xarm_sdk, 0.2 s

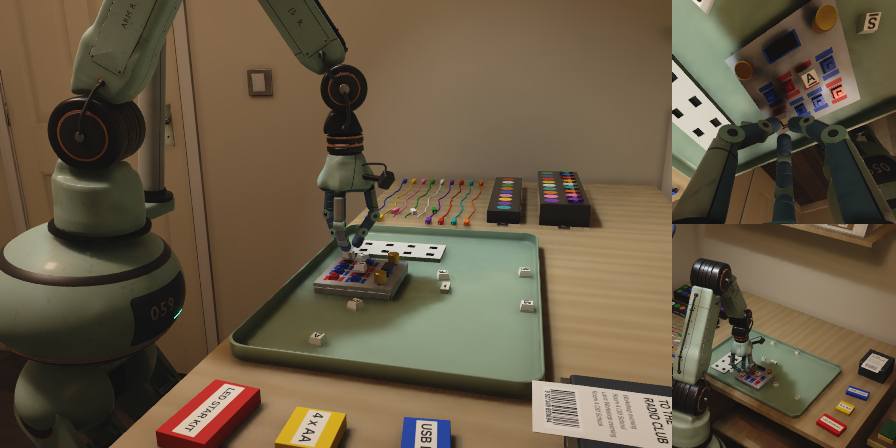R 358 109 64, 0 0 -100, -85 -52 0, 12, tips 0 -13 147, 12 7 147, -12 7 147. Base. Camera 644 -768 352, -32 91 -27, 95 32 -4
arm.set_servo_cartesian([358.3, 109.5, 64.1, -179.9, 0.1, -58.7])
arm.set_gripper_position(70)
arm.move_thumb(0.0, -13.5, 146.8)
arm.move_index(11.8, 6.9, 147.0)
arm.move_middle(-12.4, 7.2, 146.8)
base.move(0.0, 0.0, 0.0)

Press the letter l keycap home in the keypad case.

arm.set_servo_cartesian([358.3, 109.5, 60.1, -179.9, 0.1, -58.7])
arm.set_gripper_position(14)
arm.move_thumb(0.0, -8.5, 146.8)
arm.move_index(6.8, 3.9, 147.0)
arm.move_middle(-7.4, 4.2, 146.8)
base.move(-0.1, 0.2, 0.0)
